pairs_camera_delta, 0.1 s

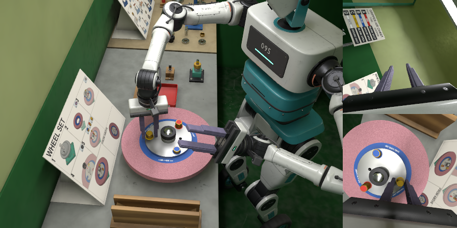R -80 73 1296, -1 70 72, -99 11 -12, 34. L 43 62 975, -88 -16 -45, 38 -80 -47, 45. Base. Camera 1102, 1 -70 -71

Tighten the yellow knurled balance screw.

R: rotation rx=+0.1 ry=-19.2 rz=-19.7 | L: position x=+0 y=+0 z=+0 | base forward=+0 left=+0 turn_left=+0.0
